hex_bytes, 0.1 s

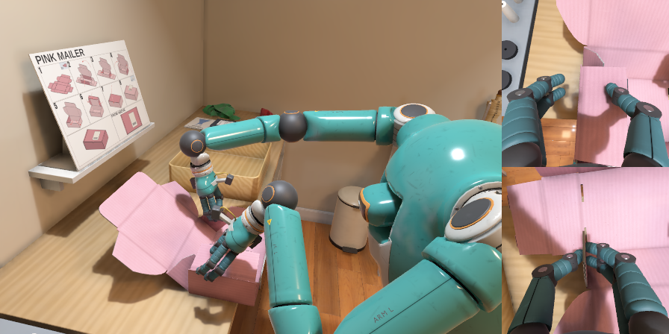R -54 567 826, 32 95 -2, -22 5 -97, 0, tips 0 -8 144, 12 6 146, -12 6 146. L -54 530 592, -58 81 10, 17 0 99, 60, tips 0 39 146, 12 -38 147, -12 -38 147. Base. Camera 635, 3 44 90, 100 -7 0

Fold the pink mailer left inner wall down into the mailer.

83681A81882B718887FFF800800800800800800800800800800800800800800800817800800800800800800800800800800800800
